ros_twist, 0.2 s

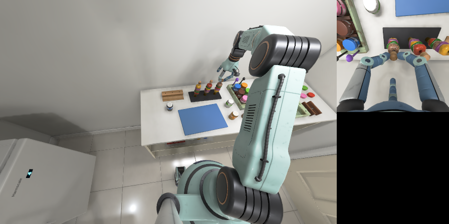R 616 -156 173, 0 -1 -100, 37 93 -1, 62, tips 0 -16 149, 16 10 148, -71 41 147. Base. Camera 35 211 731, 49 0 -87, 1 -100 0

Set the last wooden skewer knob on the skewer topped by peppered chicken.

twist: {linear: {x: 0.008, y: -0.009, z: 0.000}, angular: {x: 0.00, y: 0.00, z: 0.00}}
gripper: {position: 0.059}
thumb: {thumb_x: 0.000, thumb_y: 0.000, thumb_z: 0.000}
index: {index_x: 0.000, index_y: 0.000, index_z: 0.000}
middle: {middle_x: 0.000, middle_y: 0.000, middle_z: 0.000}
cmd_vel: {linear: {x: 0.000, y: 0.000}, angular: {z: 0.00}}
